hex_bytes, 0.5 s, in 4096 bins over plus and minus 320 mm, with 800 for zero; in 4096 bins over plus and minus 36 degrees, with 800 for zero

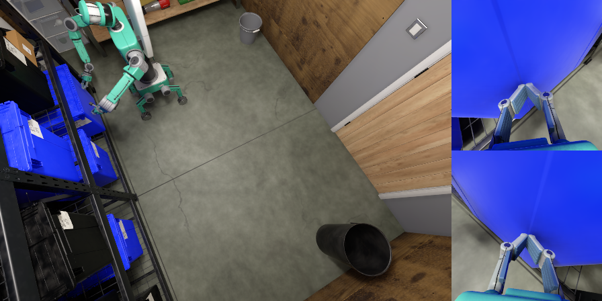R -1314 1734 1151, -42 55 -72, -86 1 51, 0. L -1179 1734 895, -84 54 5, 6 -1 100, 0. Base. Camera 2130, 3 96 29, 100 -4 0

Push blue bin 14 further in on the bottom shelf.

8E790395C7D1802826FFF8E470795E8147F97E4FFF800800800
